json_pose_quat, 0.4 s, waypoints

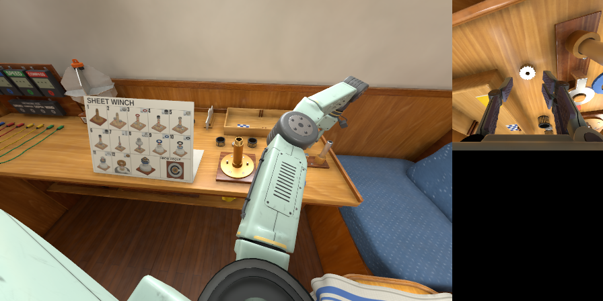R 897 -71 906, -2 26 -97, -100 -8 0, 56. Base. Camera 232 35 1340, 67 31 -67, 42 -91 0
{"arm": {"position": [0.897, -0.071, 0.906], "rotation": [0.088, -0.727, 0.674, 0.097], "gripper": 0.056}, "base": [0.000, 0.000, 0.000]}

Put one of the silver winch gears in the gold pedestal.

{"arm": {"position": [0.897, -0.073, 0.877]}}
